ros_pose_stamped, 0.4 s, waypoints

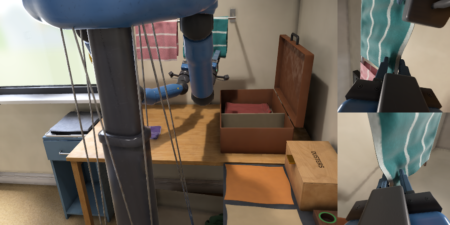R 740 -135 1164, 80 -11 59, -60 -13 79, 32. L 696 10 1165, 80 -2 60, 60 13 -79, 31. Base. Camera -895 -507 1516, 85 37 -38, 37 -93 -8
right_pose: {position: {x: 0.7404, y: -0.1355, z: 1.1638}, orientation: {x: 0.372, y: 0.260, z: 0.654, w: 0.605}}
right_gripper: {position: 0.0319}
left_pose: {position: {x: 0.6958, y: 0.0102, z: 1.1650}, orientation: {x: -0.287, y: 0.342, z: -0.594, w: 0.669}}
left_gripper: {position: 0.0314}
base: {forward: 0.0000, left: 0.0000, turn_left: 0.000}

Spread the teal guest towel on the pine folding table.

right_pose: {position: {x: 0.7404, y: -0.1354, z: 1.1639}, orientation: {x: 0.371, y: 0.259, z: 0.654, w: 0.605}}
right_gripper: {position: 0.0219}
left_gripper: {position: 0.0223}
base: {forward: 0.0000, left: -0.0001, turn_left: 0.000}
